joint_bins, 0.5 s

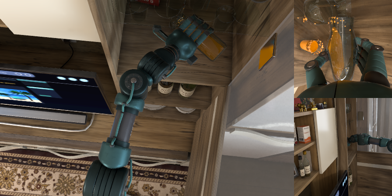R joints -36 37 56 26 21 4, 793 391 124, 90 15 -40, 41 1 91, 64, tips 0 -44 144, 35 34 147, 12 39 146, -12 39 147, -35 38 147. Camera 352 113 1052, 17 21 -96, 78 -62 0

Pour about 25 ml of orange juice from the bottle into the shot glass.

127 129 125 130 130 121 100 128 128 128 128 128 128 128 128 128 128 128 128 128 128 128
